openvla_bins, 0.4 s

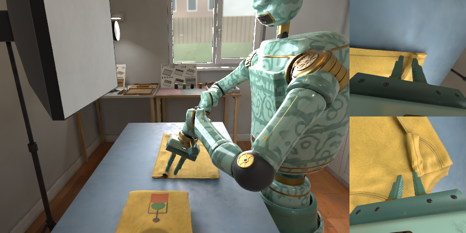R 77 99 1109, -40 87 29, -78 -49 39, 24. L -10 194 819, -40 87 29, -91 -39 -10, 22. Base. Camera 461, -2 -95 -30

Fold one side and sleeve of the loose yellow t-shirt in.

144 107 132 127 139 93 56 144 114 113 127 139 93 50 128 128 128
